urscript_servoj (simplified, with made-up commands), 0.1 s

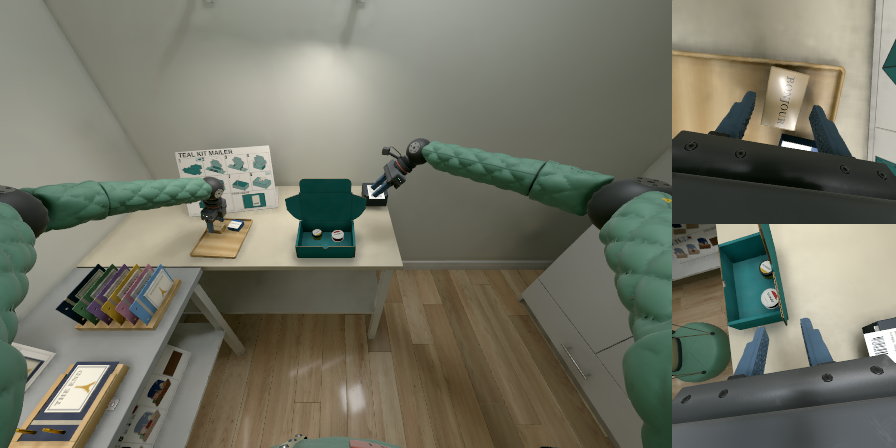R joints 81 42 -91 82 119 -59 -62, 907 -152 1024, 0 64 -77, 100 0 0, 40. L joints 83 47 -111 70 78 -67 109, 908 533 838, 5 26 -97, 98 -19 0, 66. Torso joints 778. Base. Head 0 42. Camera 152 2 1543, 73 0 -68, 0 -100 0
right: servoj([1.4207, 0.7348, -1.5877, 1.4276, 2.0803, -1.0275, -1.0819])
right: rq_move(162)
left: servoj([1.4541, 0.8285, -1.9432, 1.2300, 1.3647, -1.1729, 1.8952])
left: rq_move(102)
set_torso([0.778])
set_base([0.000, 0.000, 0.0000])
set_head([-0.0005, 0.7342])

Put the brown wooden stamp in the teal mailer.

right: servoj([1.4213, 0.7367, -1.5878, 1.4309, 2.0797, -1.0264, -1.0807])
left: servoj([1.4330, 0.8235, -1.9397, 1.2109, 1.3575, -1.1531, 1.8898])
set_base([0.000, 0.000, 0.0001])
set_head([0.0016, 0.7342])
